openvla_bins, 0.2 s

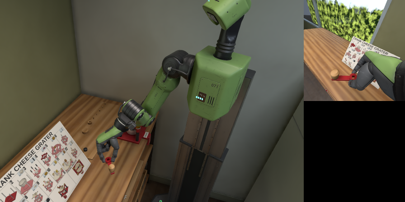R -178 230 862, -1 98 22, -100 0 -8, 12, tips 15 24 124, 16 58 126, 7 45 63, -10 44 55. Base. Camera 1849, 9 -83 -56

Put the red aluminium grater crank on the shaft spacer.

119 143 143 129 121 129 0 128 128 128 128 128 128 128 128 128 128 128 128 128 128 128
